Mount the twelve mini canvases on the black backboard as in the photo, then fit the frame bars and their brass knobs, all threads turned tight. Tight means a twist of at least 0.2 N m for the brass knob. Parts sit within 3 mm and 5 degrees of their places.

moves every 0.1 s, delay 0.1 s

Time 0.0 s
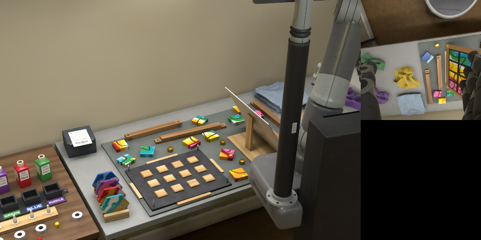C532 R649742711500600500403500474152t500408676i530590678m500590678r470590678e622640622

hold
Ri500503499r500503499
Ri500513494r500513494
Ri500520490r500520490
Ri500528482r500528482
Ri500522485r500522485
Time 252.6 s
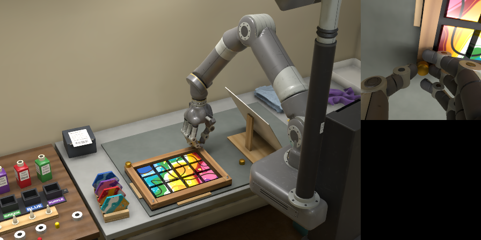C532 R518821732500600500409500458018t500482675i530511675m500524679r470511675e561679682

R498502499500558500500t500507498i500502501m500486496
R498502499500558500500m500487496r500502501
R498502499500557500500t500507498
R499502500501558501500i500502501
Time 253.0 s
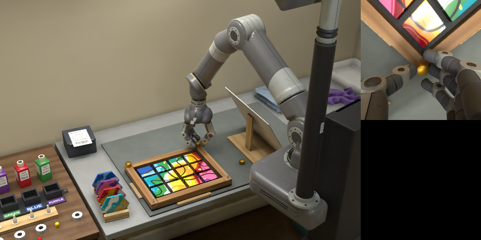C532 R518821731501600500410501544019t500481675i530513676m500523679r470512676e553678676

R499502500501558500500t500506498m500488496
R499502500500557500500
R499502500500557500500i500501500r500501500
R499502500500558500500
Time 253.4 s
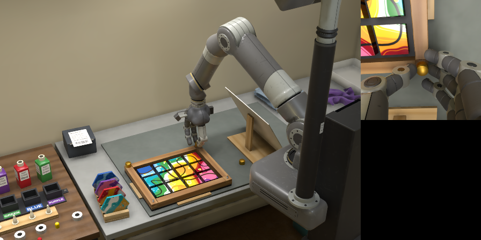C532 R517821731500600500477500597019t500481675i530514677m500523679r470513677e544679670

R499502500501558500500
R499502500501558500500
R500502500500557500500
R500501501500557500500
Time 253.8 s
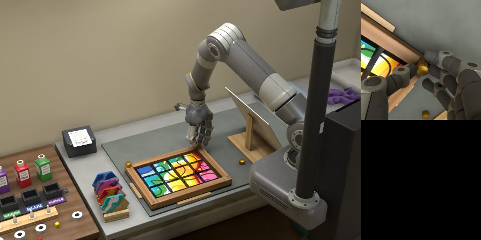C532 R517821731500600500561500579019t500481675i530515677m500523679r470514677e535682663

R500502501500558500500t500507498i500499500m500487496r500499500
R500502500500558500500m500486496
R501501500500558500500
R500502500500558499500
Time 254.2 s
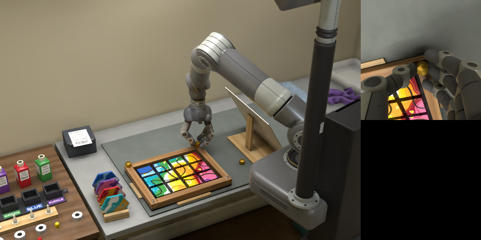C532 R517821732500600500599500515019t500481675i530514677m500523679r470514677e527688657

R500502500500557499500
R500502500500557500500t500507498m500488496
R501502499500557500500t500506498m500489496r500501500
R500502499500555500500t500505498i500501500
